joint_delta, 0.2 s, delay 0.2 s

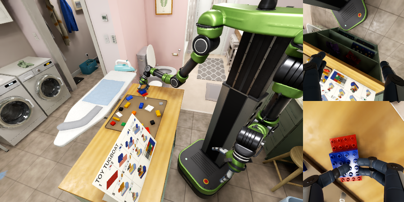R joints 79 23 70 43 -83 97, 265 -746 24, 6 -6 -100, -100 -2 -6, 15, tips 0 -16 128, 12 16 129, -12 17 128. L joints 6 -16 142 -9 -101 -128, 359 213 163, 4 -40 -92, 56 77 -31, 126, tips 0 75 145, 12 -74 147, -12 -74 147. Torso joints 700. Base. Camera 787 325 880, -37 -66 -65, -84 54 -6

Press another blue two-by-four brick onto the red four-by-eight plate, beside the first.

R498498529496475520508t500495500i500505500m500505500 L502501501501499499500 B500500500
